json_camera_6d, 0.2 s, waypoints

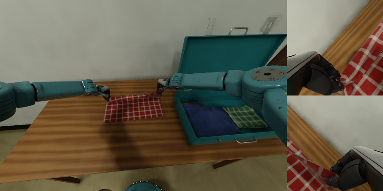R 109 -27 709, -13 62 78, -23 -78 58, 0, tips 14 38 125, 22 50 125, 3 48 126. L -252 20 715, 0 68 73, -8 73 -68, 0, tips 15 -37 125, 22 -50 125, 4 -51 126. Base. Head 0 46. Camera 597, 0 -70 -72
{"right": {"position": [0.109, -0.027, 0.709], "rotation": [-0.964, 0.107, -0.243, -0.233, -0.779, 0.582], "gripper": 0.000, "thumb": [0.014, 0.038, 0.125], "index": [0.022, 0.050, 0.125], "middle": [0.003, 0.048, 0.126]}, "left": {"position": [-0.252, 0.020, 0.715], "rotation": [0.997, 0.054, -0.053, -0.076, 0.731, -0.678], "gripper": 0.000, "thumb": [0.015, -0.037, 0.125], "index": [0.022, -0.050, 0.125], "middle": [0.004, -0.051, 0.126]}, "base": [0.000, 0.000, 0.000], "head": [0.000, 0.797]}

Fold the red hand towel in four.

{"right": {"position": [0.110, -0.011, 0.699], "rotation": [-0.965, 0.102, -0.240, -0.223, -0.802, 0.554], "gripper": 0.000, "thumb": [0.016, 0.051, 0.121], "index": [0.021, 0.041, 0.122], "middle": [0.004, 0.044, 0.124]}, "left": {"position": [-0.251, 0.029, 0.706], "rotation": [0.998, 0.039, -0.043, -0.058, 0.699, -0.713], "gripper": 0.000, "thumb": [0.016, -0.049, 0.121], "index": [0.021, -0.043, 0.122], "middle": [0.004, -0.048, 0.124]}, "base": [0.000, 0.000, 0.000], "head": [0.000, 0.796]}
